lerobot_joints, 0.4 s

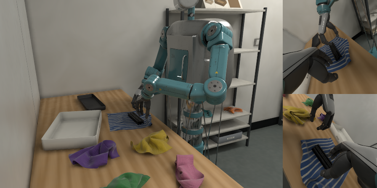R joints 8 26 -50 126 -3 -77 39, 329 -76 76, 0 1 -100, 95 32 1, 52, tips 15 14 125, 21 80 125, 4 80 125. L joints 32 36 -50 106 64 -65 -33, 381 91 92, 0 0 -100, -17 99 0, 35, tips 15 -22 124, 21 -72 125, 4 -72 125. Torso joints 376. Base. Camera 800 1097 532, -36 -89 -29, -92 38 -2
{"right_j1.pos": 7.8, "right_j2.pos": 26.1, "right_j3.pos": -50.2, "right_j4.pos": 126.0, "right_j5.pos": -3.4, "right_j6.pos": -77.1, "right_j7.pos": 39.0, "right_grip.pos": 54, "right_thumb_x.pos": 14.8, "right_thumb_y.pos": 13.6, "right_thumb_z.pos": 124.6, "right_index_x.pos": 21.3, "right_index_y.pos": 80.0, "right_index_z.pos": 125.3, "right_middle_x.pos": 4.2, "right_middle_y.pos": 80.3, "right_middle_z.pos": 125.4, "left_j1.pos": 32.4, "left_j2.pos": 35.7, "left_j3.pos": -50.3, "left_j4.pos": 106.4, "left_j5.pos": 63.5, "left_j6.pos": -64.5, "left_j7.pos": -33.4, "left_grip.pos": 37, "left_thumb_x.pos": 15.3, "left_thumb_y.pos": -21.8, "left_thumb_z.pos": 124.4, "left_index_x.pos": 20.8, "left_index_y.pos": -71.9, "left_index_z.pos": 125.1, "left_middle_x.pos": 4.0, "left_middle_y.pos": -72.2, "left_middle_z.pos": 125.0, "t1.pos": 376.4, "forward.pos": 0.0, "left.pos": 0.0, "turn_left.pos": 0.0}

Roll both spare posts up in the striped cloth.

{"right_j1.pos": 6.4, "right_j2.pos": 17.6, "right_j3.pos": -49.0, "right_j4.pos": 120.8, "right_j5.pos": -14.8, "right_j6.pos": -82.8, "right_j7.pos": 47.4, "right_grip.pos": 57, "right_thumb_x.pos": 14.8, "right_thumb_y.pos": 11.6, "right_thumb_z.pos": 124.6, "right_index_x.pos": 21.3, "right_index_y.pos": 81.3, "right_index_z.pos": 125.3, "right_middle_x.pos": 4.2, "right_middle_y.pos": 81.6, "right_middle_z.pos": 125.4, "left_j1.pos": 32.4, "left_j2.pos": 35.7, "left_j3.pos": -50.3, "left_j4.pos": 106.4, "left_j5.pos": 63.5, "left_j6.pos": -64.5, "left_j7.pos": -33.4, "left_grip.pos": 36, "left_thumb_x.pos": 15.5, "left_thumb_y.pos": -21.8, "left_thumb_z.pos": 124.3, "left_index_x.pos": 20.8, "left_index_y.pos": -71.8, "left_index_z.pos": 125.0, "left_middle_x.pos": 4.1, "left_middle_y.pos": -71.7, "left_middle_z.pos": 124.8, "t1.pos": 376.4, "forward.pos": -0.1, "left.pos": 0.1, "turn_left.pos": 0.0}
